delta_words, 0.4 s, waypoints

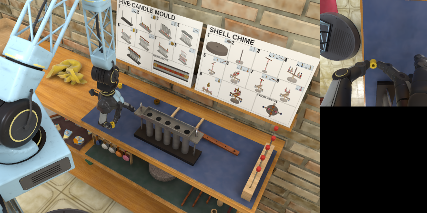R -199 1019 944, 0 100 0, 55 0 84, 14, tips 0 -21 175, 30 113 167, 0 17 178, -30 113 166. Camera 1078, 1 70 72, 100 -1 0

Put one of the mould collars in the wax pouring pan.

R right 36 up 85 near 2 close 14t500506498i500493505m500489496r500488507
